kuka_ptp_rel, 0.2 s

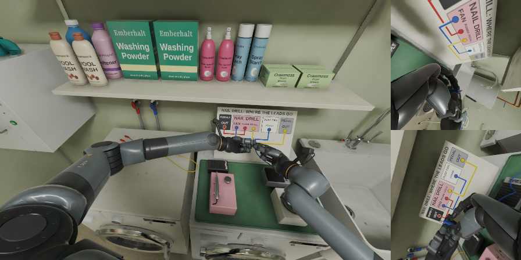R joints 15 50 -40 112 21 -23 144, 614 -92 234, 37 93 -6, 76 -34 -55, 8, tips 19 31 124, 25 65 125, 6 44 75, -13 40 67. L joints 49 41 -60 93 111 -16 98, 623 -84 249, 4 -96 29, -54 22 81, 0, tips 15 -34 106, 25 -55 110, 6 -45 64, -14 -43 56. Torso joints 791. Base. Camera 130 26 703, 71 23 -66, 31 -95 0

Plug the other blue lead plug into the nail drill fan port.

R: GRIP(0.0)
R: SET_thumb({thumb_x 1.3, thumb_y 7.5, thumb_z -2.0})
R: SET_index({index_x -0.3, index_y -2.5, index_z 0.5})
L: PTP_REL {A1 -0.02, A2 -0.05, A3 0.05, A4 -0.06, A5 0.02, A6 -0.06, A7 -0.06}
L: SET_thumb({thumb_x -1.1, thumb_y 1.4, thumb_z 1.0})
L: SET_index({index_x 0.0, index_y 0.9, index_z -0.6})
